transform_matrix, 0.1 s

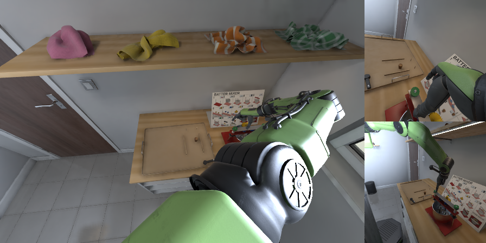R 214 -645 235, -4 16 -99, 99 12 -2, 56, tips 16 0 125, 16 98 126, 6 44 75, -10 40 66. Base. Head -41 53. Camera 106 -49 874, 46 -40 -80, -65 -76 0
matrix: -0.118 0.992 -0.039 0.214 0.979 0.122 0.161 -0.645 0.165 -0.020 -0.986 0.235; gripper: 0.056; thumb: 0.016 0.000 0.125; index: 0.016 0.098 0.126; middle: 0.006 0.044 0.075; ring: -0.010 0.040 0.066
base: 0.000 0.000 0.000
head: -0.713 0.919

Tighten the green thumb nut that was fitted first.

matrix: -0.025 0.998 -0.052 0.194 0.989 0.032 0.147 -0.685 0.149 -0.047 -0.988 0.256; gripper: 0.043; thumb: 0.015 0.010 0.125; index: 0.015 0.086 0.125
head: -0.711 0.919
